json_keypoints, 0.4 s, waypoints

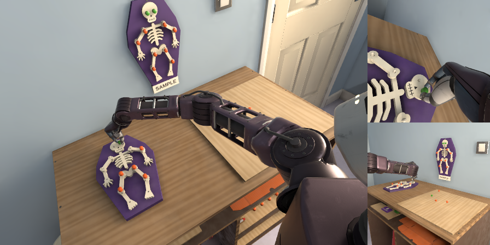R 615 -428 40, 0 0 -100, 96 -28 0, 4, tips 13 26 104, 13 49 105, 5 36 60, -8 34 53, -18 33 48. Base. Camera 219 83 640, 17 -70 -69, -99 -11 -13
{"arm": {"points": [615.5, -428.2, 160.0, 603.8, -424.8, 40.1, 626.9, -431.5, 40.0], "thumb": [12.6, 25.8, 104.4], "index": [13.3, 48.6, 105.4], "middle": [5.4, 36.2, 60.1], "ring": [-8.4, 34.0, 53.2], "little": [-17.7, 33.0, 47.6]}, "base": [0.0, 0.0, 0.000]}

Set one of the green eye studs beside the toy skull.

{"arm": {"points": [615.5, -427.8, 156.9, 605.8, -425.0, 36.9, 625.0, -430.6, 36.9], "thumb": [13.4, 29.9, 103.7], "index": [13.7, 45.3, 104.4], "middle": [5.4, 36.1, 60.1], "ring": [-8.5, 34.1, 52.9], "little": [-17.4, 33.0, 47.6]}}
